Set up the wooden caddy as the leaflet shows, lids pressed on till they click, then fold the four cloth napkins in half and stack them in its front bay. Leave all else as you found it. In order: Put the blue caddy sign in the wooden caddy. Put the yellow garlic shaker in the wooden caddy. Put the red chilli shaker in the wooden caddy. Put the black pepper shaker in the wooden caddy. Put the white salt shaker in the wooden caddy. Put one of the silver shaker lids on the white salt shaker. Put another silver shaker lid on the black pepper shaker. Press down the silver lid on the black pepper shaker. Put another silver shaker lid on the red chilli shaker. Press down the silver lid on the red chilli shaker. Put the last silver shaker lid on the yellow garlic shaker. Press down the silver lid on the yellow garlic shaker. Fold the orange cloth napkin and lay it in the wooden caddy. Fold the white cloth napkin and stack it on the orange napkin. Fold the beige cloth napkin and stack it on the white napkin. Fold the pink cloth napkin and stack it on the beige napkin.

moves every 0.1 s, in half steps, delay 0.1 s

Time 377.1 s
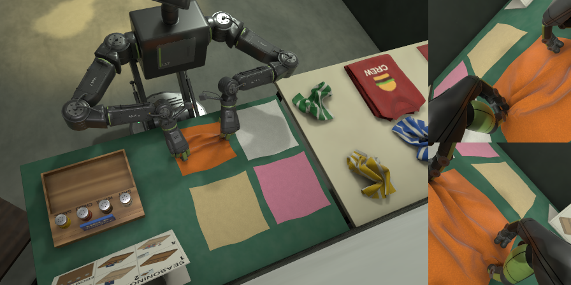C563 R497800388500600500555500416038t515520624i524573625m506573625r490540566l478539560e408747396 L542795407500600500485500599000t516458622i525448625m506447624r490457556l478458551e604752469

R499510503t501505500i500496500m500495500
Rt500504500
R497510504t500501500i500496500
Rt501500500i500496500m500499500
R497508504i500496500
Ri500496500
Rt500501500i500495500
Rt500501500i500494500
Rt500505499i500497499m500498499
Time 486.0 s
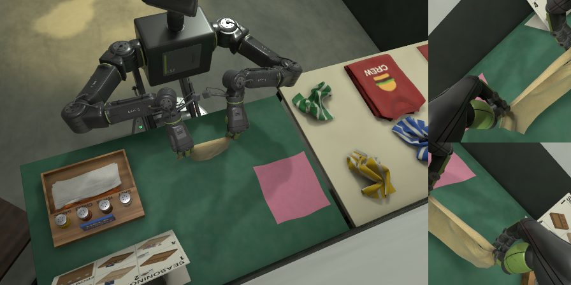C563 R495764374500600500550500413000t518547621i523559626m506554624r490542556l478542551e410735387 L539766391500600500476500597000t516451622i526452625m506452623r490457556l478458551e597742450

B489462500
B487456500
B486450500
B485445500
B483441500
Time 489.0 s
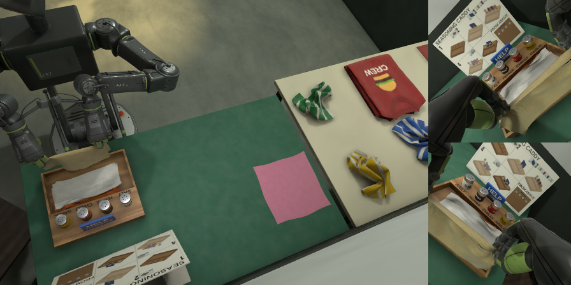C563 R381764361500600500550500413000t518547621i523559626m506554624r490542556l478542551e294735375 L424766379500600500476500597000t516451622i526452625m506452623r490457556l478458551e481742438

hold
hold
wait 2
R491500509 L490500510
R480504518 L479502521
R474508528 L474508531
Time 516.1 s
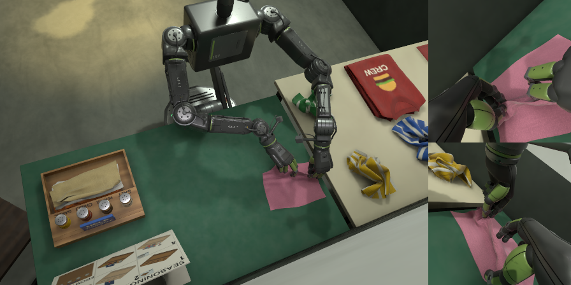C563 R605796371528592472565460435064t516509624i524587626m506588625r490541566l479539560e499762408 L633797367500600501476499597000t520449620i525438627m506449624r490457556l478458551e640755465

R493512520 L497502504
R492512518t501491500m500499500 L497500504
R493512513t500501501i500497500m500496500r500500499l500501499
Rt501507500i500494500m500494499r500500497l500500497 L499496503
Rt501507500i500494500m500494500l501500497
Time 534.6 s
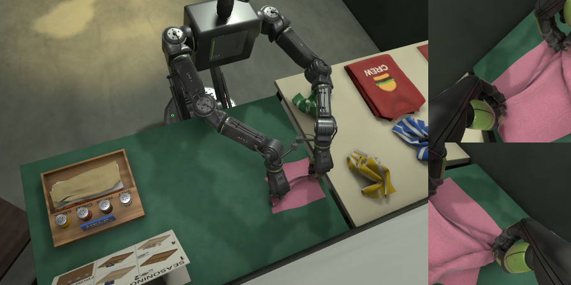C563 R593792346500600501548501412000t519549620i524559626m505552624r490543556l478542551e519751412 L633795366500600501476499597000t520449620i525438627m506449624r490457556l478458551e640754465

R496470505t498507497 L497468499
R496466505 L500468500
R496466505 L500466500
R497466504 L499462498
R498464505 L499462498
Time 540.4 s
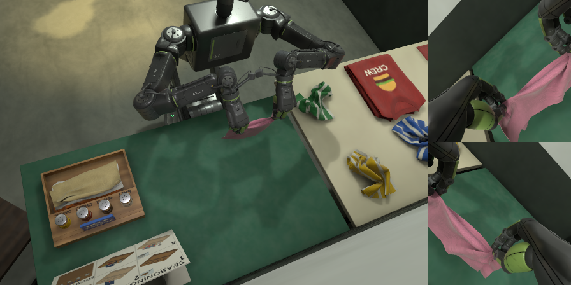C563 R550763399500600500552500414000t519549621i524559626m505552624r490543556l478542551e468744407 L591765416500600500476500597000t520449620i525438627m506449624r490457556l478458551e649740474

hold
hold
hold
hold
hold
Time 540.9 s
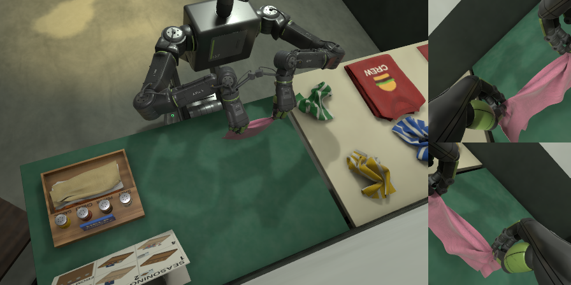C563 R550763399500600500552500414000t519549621i524559626m505552624r490543556l478542551e468744407 L591765416500600500476500597000t520449620i525438627m506449624r490457556l478458551e649740474

hold
hold
hold
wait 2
B500497500
B499492500
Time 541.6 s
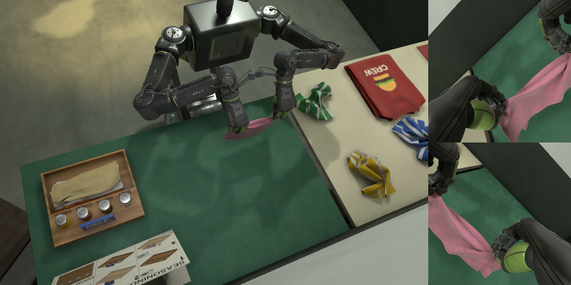C563 R550763399499600500552500414000t519549621i524559626m505552624r490543556l478542551e467744407 L591765416500600500476500597000t520449620i525438627m506449624r490457556l478458551e649740474

B497486500
B496480500
B495473500
B495468501
B494463501
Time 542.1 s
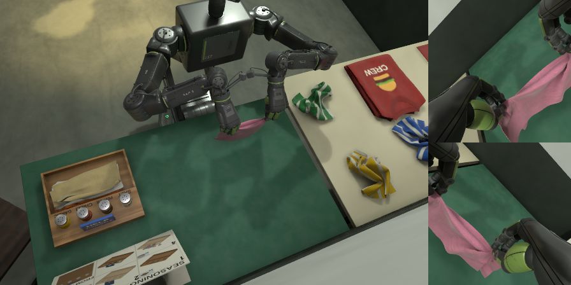C563 R536763396500600500552500415000t519549621i524559626m505552624r490543556l478542551e455744405 L577765413500600500476500597000t520449620i525438627m506449624r490457556l478458551e637740472

L498498501 B493458500
B492453500
B491450501
B490445501
B490442500
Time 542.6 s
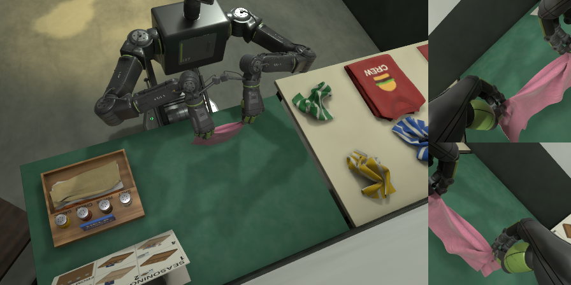C563 R512763391500600500552500415000t519549621i524559626m505552624r490543556l478542551e430744399 L553765408500600500476500597000t520449620i525438627m506449624r490457556l478458551e611740467

B489438500
B489436501
B489433501
B489433501
B488433501
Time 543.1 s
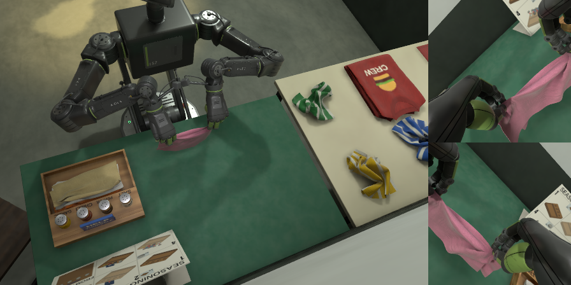C563 R473763382500600500552500415000t519549621i524559626m505552624r490543556l478542551e395744391 L514765399500600500476500597000t520449620i525438627m506449624r490457556l478458551e576740459

B488431501
B488430501
B488432500
B488433501
B489435501
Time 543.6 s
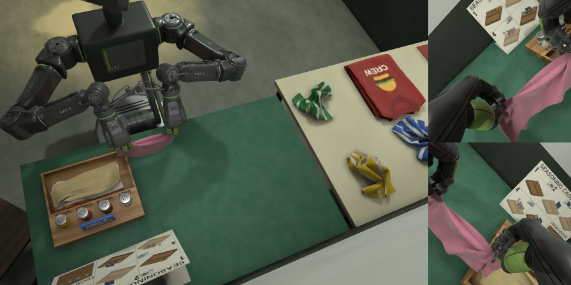C563 R436763374500600500553500415000t519549621i524559626m505552624r490543556l478542551e357744382 L477765391500600500475500597000t520449620i525438627m506449624r490457556l478458551e538740451

B489437501
B490440500
B490443500
B491447501
B491451501
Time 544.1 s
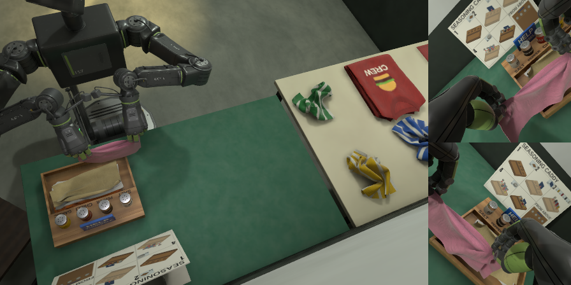C563 R405763367500600500553500415000t519549621i524559626m505552624r490543556l478542551e325744375 L446765384500600500475500597000t520449620i525438627m506449624r490457556l478458551e506740444

B492455501
B493460500
B494465500
B495471500
B496477501
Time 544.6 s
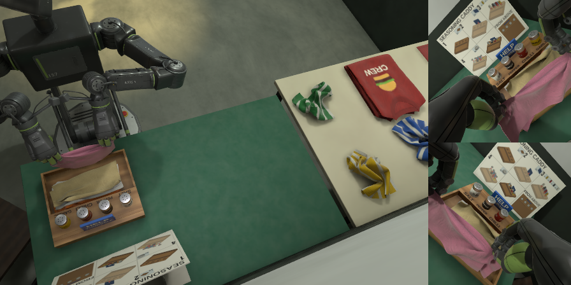C563 R386763362500600500553500415000t519549621i524559626m505552624r490543556l478542551e305744370 L426765380500600500475500597000t520449620i525438627m506449624r490457556l478458551e486740440

B497483500
B498489500
B499494500
hold
hold
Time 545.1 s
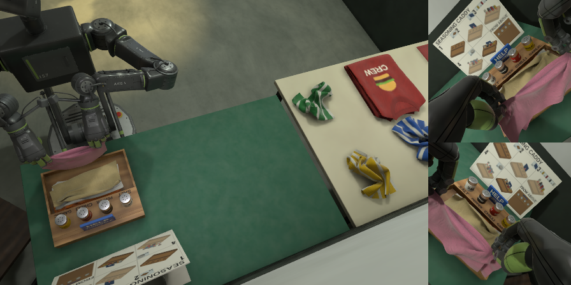C563 R382763362500600500553500415000t519549621i524559626m505552624r490543556l478542551e299744369 L423765379500600500475500597000t520449620i525438627m506449624r490457556l478458551e480740439

hold
hold
hold
hold
R495500512 L495502512
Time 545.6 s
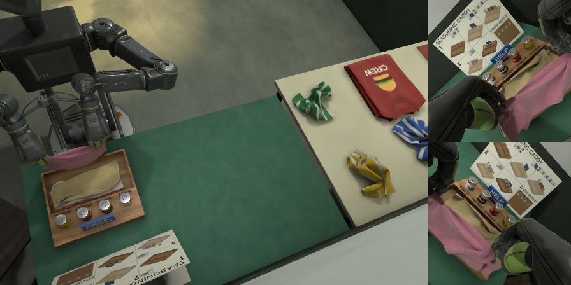C563 R382763362500600500553500415000t519549621i524559626m505552624r490543556l478542551e299744369 L423765379500600500475500597000t520449620i525438627m506449624r490457556l478458551e480740438

R489506522 L489506522500502500500
R483512532 L486512533
R480518538 L485518538
R482526537 L486528540
R486536533 L488536536500502500500
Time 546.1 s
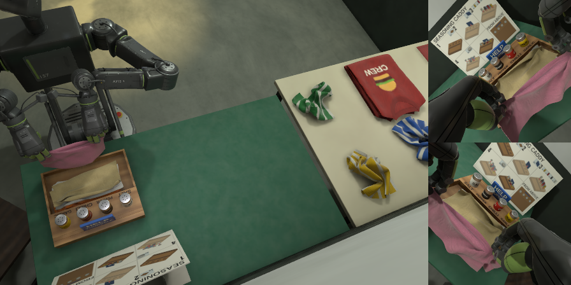C563 R378768370500600499553500415000t519549621i524559626m505552624r490543556l478542551e296746370 L419769387500600500476500597000t520449620i525438627m506449624r490457556l478458551e481742439

R492544518 L493544520
R498548501 L501548502500500500500
R509540479 L511540478
R515526462 L518524463
R520514453499500498500 L521514454
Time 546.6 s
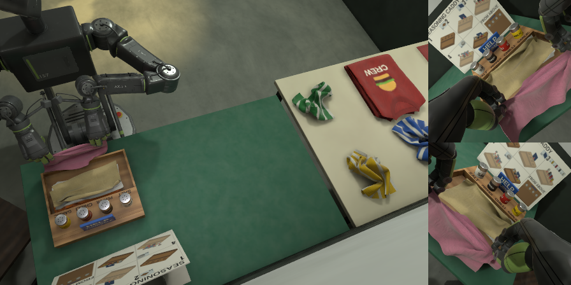C563 R378779367500600500553500415000t519549621i524559626m505552624r490543556l478542551e294752371 L420780385500600500476500597000t520449620i525438627m506449624r490457556l478458551e482749441

R520510450 L520510450496500500500
R520508450496500497500 L520508450495500498500e499500498
R519506451494500497500e506504499 L521506452495500498500
R520508453491500496500e506502499 L521506452492500498500
R520510453491500496500 L520508453490500499500
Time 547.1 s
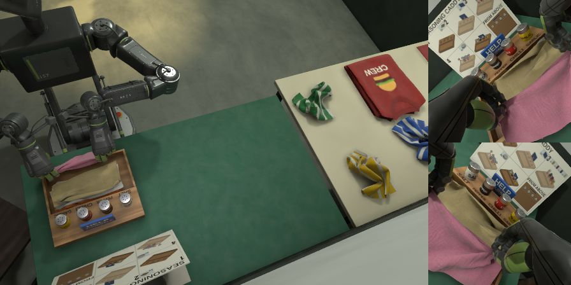C563 R384781353502600496553496415000t519549621i524559626m505552624r490543556l478542551e296754370 L426783371501600496477504597000t520449620i525438627m506449624r490457556l478458551e482750440

R518512454491500496500 L521512454490500499500
R518510454490500494500 L522512453489500497500
R518512454489500492500 L521512454487500498500
R518512454489500492500 L519510455487500498500
R517512456490500494500 L520510457487500498500
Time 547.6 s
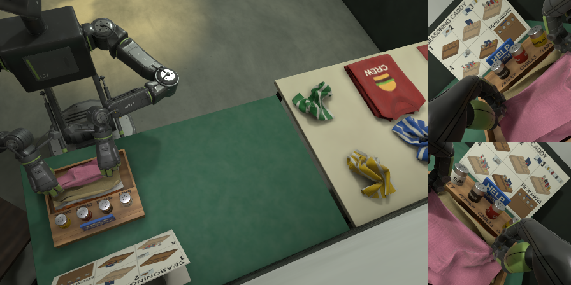C563 R390786337508599487552485416000t519549621i524559626m505552624r490543556l478542551e298758370 L433787356503599485477515596000t520449620i525438627m506449624r490457556l478458551e481754440

R515512462491500496500 L518512463489498497500
R511508471493500495500 L516510471492498498500
R506506478495500496500 L512506480495500498500
R503502489 L504502491
hold
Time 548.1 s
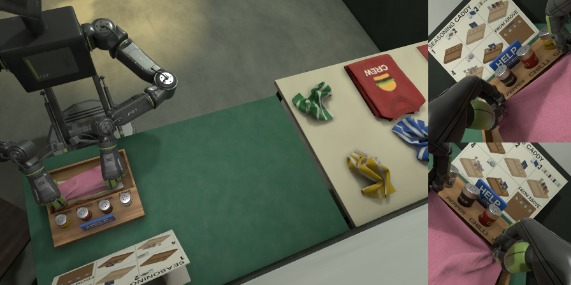C563 R393788331511598483552480417000t519549621i524559626m505552624r490543556l478542551e300760370 L436790349505598481477520595000t520449620i525438627m506449624r490457556l478458551e480756439

L501498502
L501498502498500501500
hold
hold
R497502499497500499500 L499502503
R495508498 L500506504499500498500t497496498
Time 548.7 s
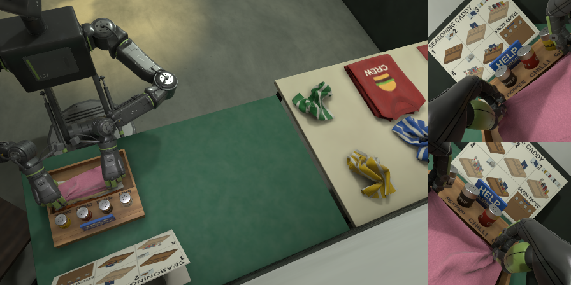C563 R393788330511598482552479417000t519549621i524559626m505552624r490543556l478542551e300760370 L436790349504598480477521595000t520449620i525438627m506449624r490457556l478458551e480757439

R496508500t497502499i498491497m501498498r500499502l500499501 L500506504t497501500i498512496m500501499r500501502l500501501
R496504500t496491502i499498498m501505500r500499504l500499503 Lt496511504i499505498m500494501r500501504l501502505
R496502502t496483503i499503499m501510501r500496507l501497506 L502500504t495518505i499500499m501489502r501503507l501501506
R497500504t495483504m500510502r500498507l501498507 L500498504t495519505i499498499m501489502r500502507l501501507
Rt498486502i500506500m500509501r500499505 Lt498514502i500494500m500492501r500501505
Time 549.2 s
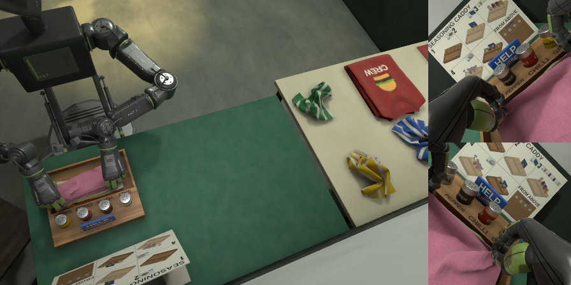C563 R392790330511598482551479417010t516535624i523561625m506560625r490540563l479539557e299761371 L436791350505598480477521595011t516465624i524439625m506439625r490460563l478460557e480758439

R500494504t499494501i501504501m500504501r500501503 L497494504t499506500r500500502
R500488504m500502500r500500502e501488497 L497490504i500498500r500500502
R499482503i500501500 L499484503r500500501
R499478503 L499478503
R497472504 L501472506
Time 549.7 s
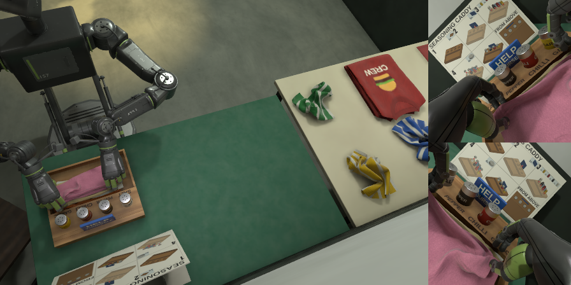C563 R392787331511598482551479417021t515529625i524564625m506565625r490540566l479539559e299759370 L436789350505598479477521595021t515471624i524436625m506435625r490460566l479461559e480756439

R492468511505500502500 L501468513505500502500
R487466518510502506500t500503500i500497500m500497500 L503468521513500502500t500499500i500501500m500501500e505472502
R483470528514502508500t501506499i500499500m500498499r500500499 L500470530515500503500t501495499i499503499m500503499e505468502
R481476531514500508500t500503500i500497500m500497500r500501500 L498476533516500505500t500497500i500503500m500503500
R487486521t501506498m500498499r500500499 L497486524511500503500t501494499i500503499m500503499r500500499
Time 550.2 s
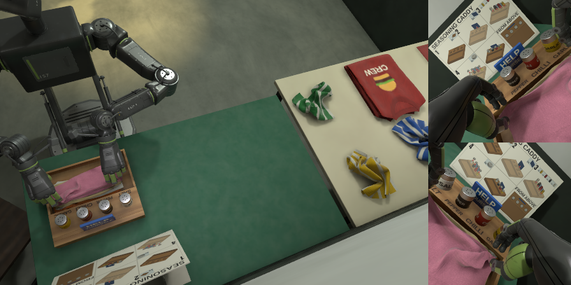C563 R388780336506599491552489415014t515533624i523563625m506562625r490540566l479539559e298754370 L436781356503599490477511597015t515468624i523438625m506438625r490460566l479461559e481750440

R496492509504500503500t500499500m500499500r500500501 Lt500500501i500501500m500501500r500500501
R499498503 Lt500496499i499502500m500503499r500500499
Rm500500501 Lt500502501i500498501m500499501r500500501
Li500499500m500499500
hold
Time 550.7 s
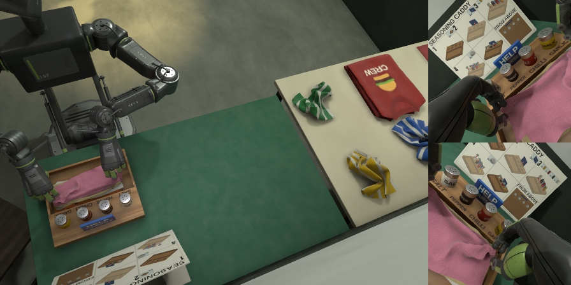C563 R387779337505600493552491415014t515532624i523561625m506561625r490540567l479539559e298754369 L436781357502600491477509597013t515467624i523438625m506439625r490460566l479461559e481750440

R500498504501500502500t500504500i500496500m500496500 L497498504503500501500t500498500i500501500m500501500
R499498507504500503500 L498498505505500502500t500492497i500504499m500504499r500500498l500500499
R499498510510500506500t500502500i500498500m500499500 L499498507511498503500t500496500i500504501m500504501r500500499l500501500
R498498513514500508500t500504499i500499500m500497499r500500499 L500498512516498505500t500499500i500499500m500499500
R499500514516500509500t500501500m500499500 L498500513518500504500t500495499i500502499m500502499r500500499l501500499
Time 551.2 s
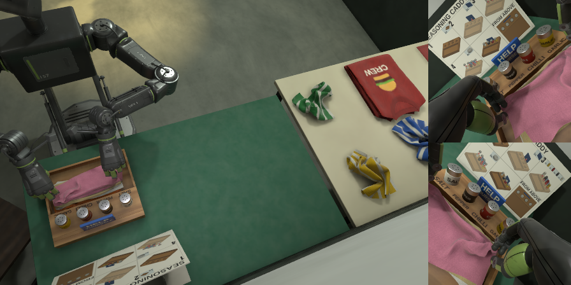C563 R387779339500600499552499415007t515536624i524558625m506558625r490540566l479539559e300753369 L435781359500600500476500597007t515463624i523441626m506441625r490460565l478461559e480749438

R500502516517502511500t500504499i500498499m500497499 L498502513521500505500t500501500i500501500m501500500r500500501l501500500
R500502516520502512500t501510497i499494498m500495498r500500497l500501498 L498504513523500505500t500496498i500504499m500504499r500499500
R499504514520500512500t500501500i500499500m500499500r499500500l501500500 L498504513523500505500t501491496i499506498m500506498r500499498l500499498
R498506513520500512500t500503499i500499500m500498499r500500499l500500499 L497506511522498506500t502486495i499508497m499507497r500500497l501500497
R500508512520502512500t499494502i501503501m500503501r500500502l500500501 L496508509522498506500r500500497l501500497
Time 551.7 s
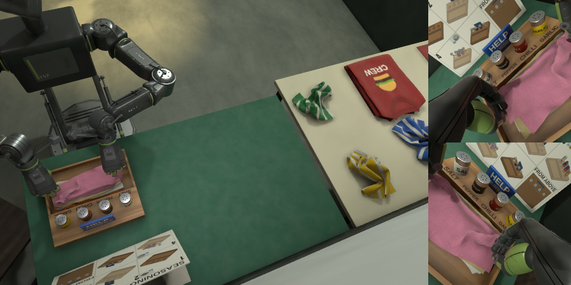C563 R386781344490598518551521416000t516541623i523555624m506554624r490540565l479539558e306751368 L434783363494598521476479595000t516455621i523446624m506447623r490459563l479461557e477747435

R501508511518502513500m500503501l500500501 L498510508522500506500t501496499i499503500m500501500r500500497l501500498
R501510511518500513500i500502501e526494497 L498512508523500504500t500505502i500499501m500498501r500500497l500500498
R501516511515500510500e520498498 L498518508518498504500t499509503i500497501m501496502r500500502l500500502
R499526510e504506500 L498526508l500501503
R499530510e498514501 L498530508r500501503
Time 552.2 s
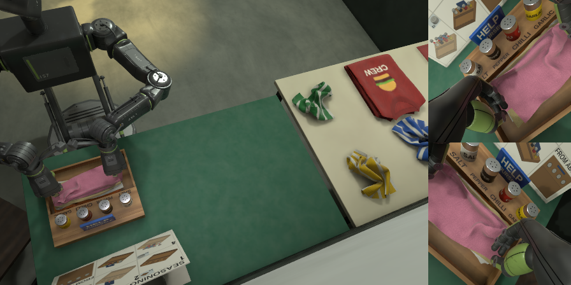C563 R386787347481593532547537420005t515537624i524557626m506557625r490540566l479539559e311751367 L434789365490593536476462589004t515462624i523443625m507443625r490460563l479461557e474749432

R499526507500500500500 L498526505r500500502l500500502
R500516504 L499516503r500500502
R499508503 L499508503
Ll500500501
hold
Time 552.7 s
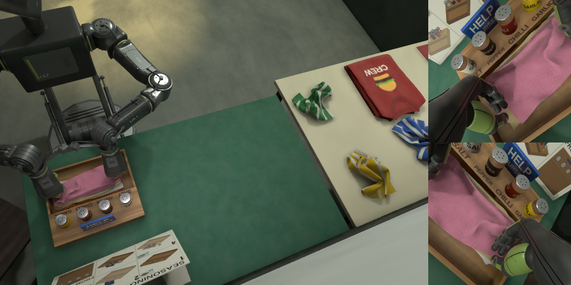C563 R386790347481593532547537420005t515537624i524557626m506557625r490540566l479539559e311753367 L433792366490593536476463590005t515463624i523443625m507443625r490460566l479461560e475751433

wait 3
R498498501 L501498502
hold
L501498502
hold
R500498500
hold
R500502500 L502502499
R498506501 L504506498
R497508499 L502508499
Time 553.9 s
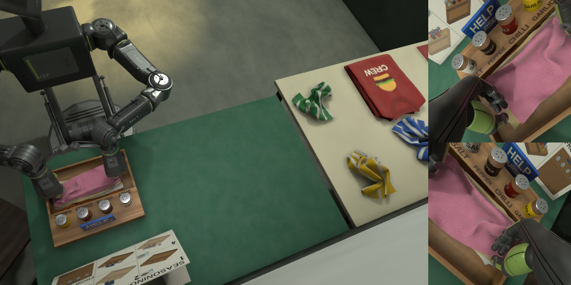C563 R386791347481593532547537420005t515537624i524557626m506557625r490540566l479539559e311754367 L434793365490593536476463590005t515463624i523443625m507443625r490460566l479461560e475751433

R497508499 L503506501
R498506501 L501504502
L501502502
R501500502
L499500503
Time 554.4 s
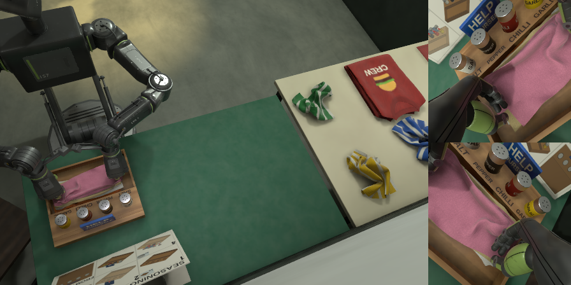C563 R386792346481593532547537420005t515537624i524557626m506557625r490540566l479539559e310754368 L434794365490593536476463590005t515463624i523443625m507443625r490460566l479461560e475752433

hold
hold
R499498503
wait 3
R498502501 L500500500
R498504501 L500504500
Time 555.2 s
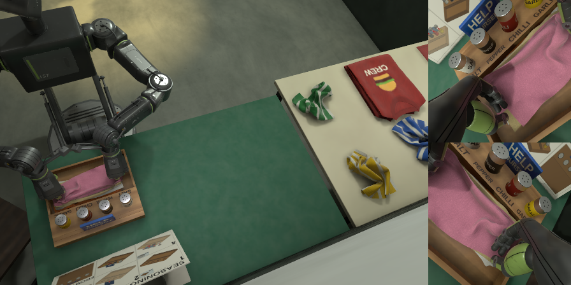C563 R386793346481593532547537420005t515537624i524557626m506557625r490540566l479539559e310755368 L434795365490593536476463590005t515463624i523443625m507443625r490460566l479461560e475752433

R499504503 L499506503
R501502502 L499504503
R501502502 L499502503
R499502503 L499502503
R499502503
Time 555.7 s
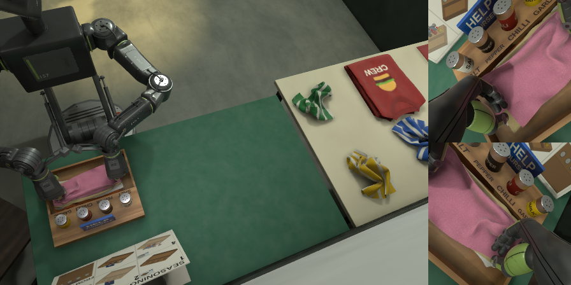C563 R386794346481593532547537420005t515537624i524557626m506557625r490540566l479539559e310755368 L434796365490593536476463590005t515463624i523443625m507443625r490460566l479461560e475753433

L501500502
hold
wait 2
R498500501 L497500504
R496500500 L496500505
R493500499 L494500506
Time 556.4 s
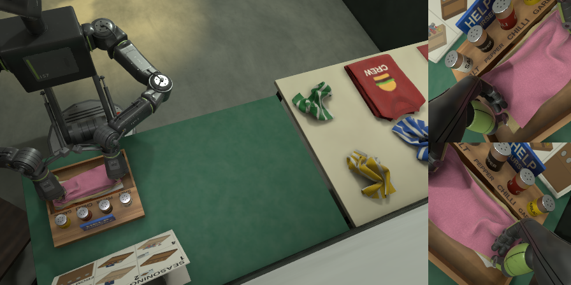C563 R385795346481593532547537420005t515537624i523557625m506557625r490540566l479539559e310756368 L434797365490593536476463590005t515463624i523443625m507443625r490460566l479461560e475753433

R491500500 L492498507
R491500500 L490498508
R493498499 L492498507
R496498500 L496498505
hold
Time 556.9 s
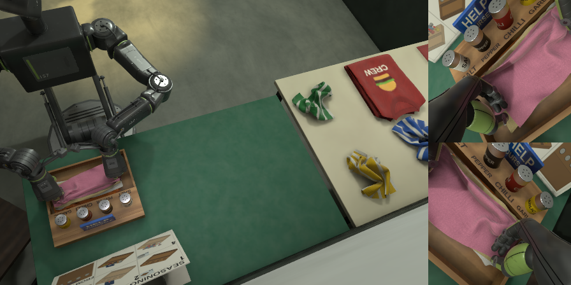C563 R384795346481593532547537420005t515537624i524556625m506557625r490540566l479539559e308756368 L432797366490593536476463590005t515463624i523443625m507443625r490460566l479461560e475754433

Ri501501500
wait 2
L498496501
R499496503
R496494502 L496496505
R496496500 L495496507
R493498499 L493496508
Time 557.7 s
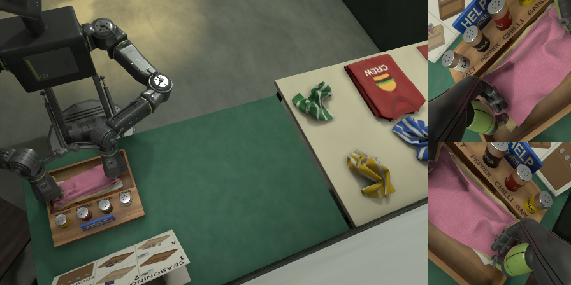C563 R383795346481593532547537420005t515537624i524557625m506557625r490540566l479539559e308756368 L432796367490593536476463590005t515463624i523443625m507443625r490460566l479461560e475754433

R493498499i499500500 L492498507
R494498501 L492498507
R494498501 L492498507
hold
hold
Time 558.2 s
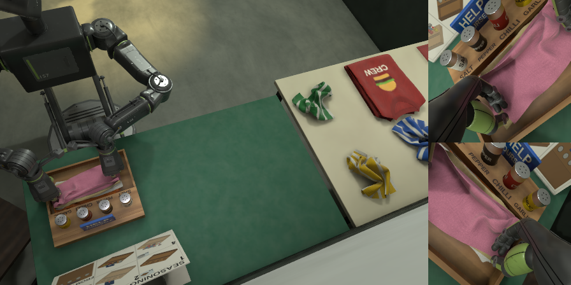C563 R382795345481593532547537420005t515537624i523557625m506557625r490540566l479539559e306756368 L430796368490593536476463590005t515463624i523443625m507443625r490460566l479461560e475754433

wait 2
R501492502 L499492503
R501486502 L501486502
R506484503 L507486496
R515488506 L513490491
R520496507 L516496487
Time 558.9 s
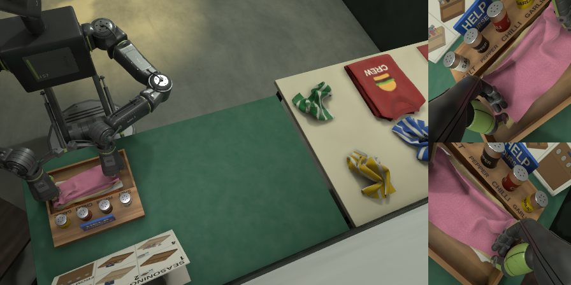C563 R383792346481593532547537420005t515537624i523557625m506557625r490540566l479539559e308755368 L431794367490593536476463590005t515463624i523443625m507443625r490460566l479461560e475753433

R517502506 L516502487
R512508505 L509506491
R505510504 L503510496
R499506503 L498508501
R498502501 L499504503
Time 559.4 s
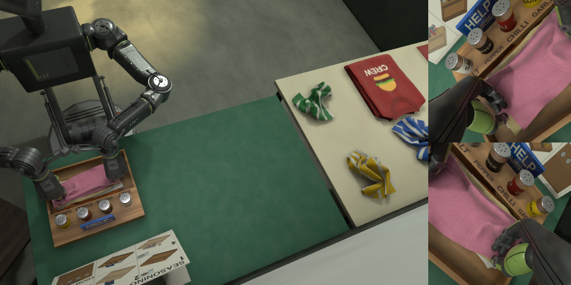C563 R386794346481593532547537420005t515537624i523557625m506557625r490540566l479539559e310756368 L433796365490593536476463590005t515463624i523443625m507443625r490460566l479461560e474754432

R498500501 L496500505
R496500500 L493498508
R493498499 L490498510
R491498500 L488498511
R491498500 L485498510
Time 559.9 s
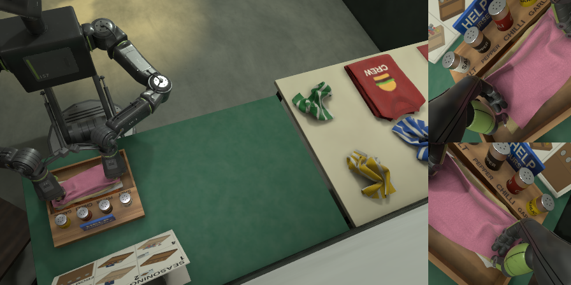C563 R385795346481593532547537420005t515537624i523557625m506557625r490540566l479539559e309756368 L431797366490593536476463590005t515463624i523443625m507443625r490460566l479461560e474754433

R491498500 L485498510
R493498499 L489498509
R496498500 L492498507
hold
R498498501
